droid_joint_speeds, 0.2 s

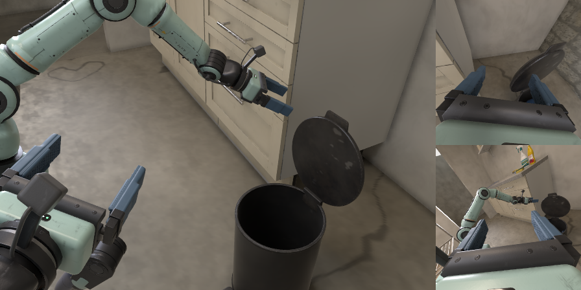R joints 10 14 7 88 62 92 79, 374 -79 858, -10 99 -7, 96 8 -28, 94. L joints 38 31 -1 84 130 24 30, 502 572 587, 84 27 -47, 31 -95 0, 94. Torso joints 17. Camera 615 -356 1155, -24 74 -62, 95 31 0

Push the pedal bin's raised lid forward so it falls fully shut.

[0.00, 0.00, 0.00, 0.00, 0.00, 0.00, 0.00, 0.00, 0.26, 0.50, 0.40, -1.15, -1.81, -0.37, 1.67, 0.00, 0.000]
